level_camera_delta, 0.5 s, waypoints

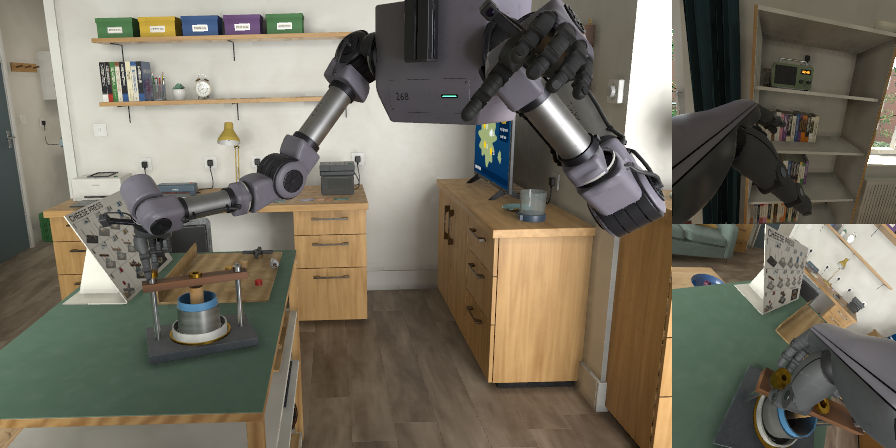R -442 411 1247, 1 100 0, -22 0 97, 33, tips 15 24 124, 23 71 125, 5 73 126, -12 43 55, -28 40 51. L 161 9 582, -66 59 -46, -24 42 88, 96, tips 15 12 123, 26 -105 124, 5 -106 125, -16 -106 122, -40 -102 103. Base. Camera 607, -1 24 97, 100 2 0

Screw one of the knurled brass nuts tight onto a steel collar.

R504501500500373500499t500499500i500499500m500499499r500497510l500498508 L500500500 B500500500
